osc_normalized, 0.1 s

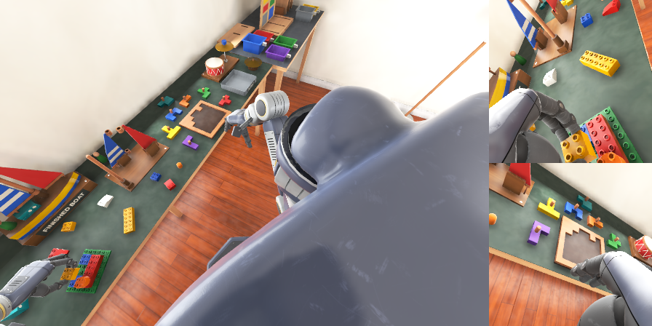R 379 -338 203, 0 0 -100, 100 0 0, 96, tips 15 -12 123, 21 106 124, 4 106 125, -13 107 122, -28 104 102. L 460 341 86, 2 -3 -100, -66 75 -3, 25, tips 15 -27 124, 24 -67 125, 5 -68 125, -10 -43 56, -22 -42 51. Base. Camera 78 -48 726, 34 -37 -87, -73 -68 0

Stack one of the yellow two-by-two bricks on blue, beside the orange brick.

[0.000, 0.000, 0.000, 0.000, 0.000, 0.000, -1.00, 0.000, 0.000, 0.000, 0.000, 0.000, 0.000, 0.000, 0.000, 0.000, 0.000, 0.000, 0.000, 0.000, 0.000, 0.000, -0.011, 0.036, -0.027, -0.004, -0.002, -0.008, 0.79, 0.000, 0.000, 0.000, 0.000, 0.000, 0.000, 0.000, 0.000, 0.000, 0.000, 0.000, 0.000, 0.000, 0.000, 0.000, 0.000, 0.000, 0.000]
